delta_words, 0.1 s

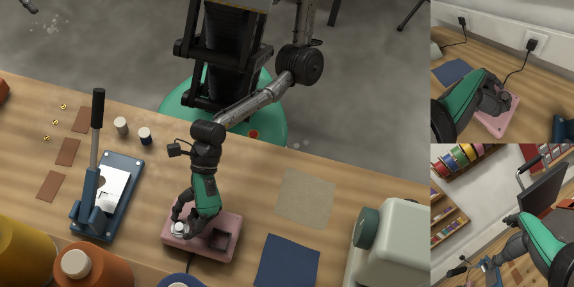R -455 802 701, 41 28 -87, -88 -14 -46, 96, tips 15 -12 123, 21 106 124, 4 106 125, -13 107 122, -28 104 102. L -97 1085 338, -57 74 -37, -54 1 84, 21, tips 16 -23 124, 15 -73 125, 6 -44 72, -10 -40 65, -21 -38 58. Camera 2017, -2 89 45, 100 2 0

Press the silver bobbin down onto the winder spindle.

R right 0 L up 3 close 1t501500500i500502500m500500502r500500501l500500501
